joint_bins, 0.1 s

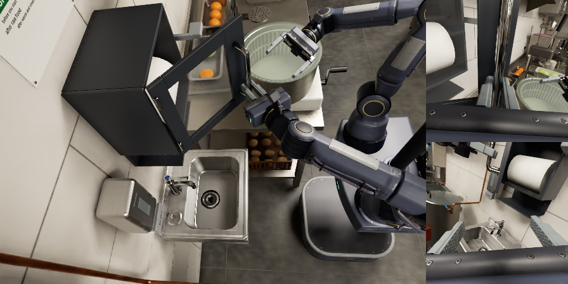R joints 15 -17 -10 117 71 66 52, 400 -225 1292, 68 73 -7, 70 -62 35, 110. L joints -12 10 17 85 45 33 114, 506 -35 1405, 52 -85 -14, -85 -52 0, 14. Torso joints 538. Camera 471 484 2035, 17 -48 -86, -99 -6 -16

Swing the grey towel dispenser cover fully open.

128 128 128 128 128 128 128 255 136 122 126 130 138 145 118 0 128
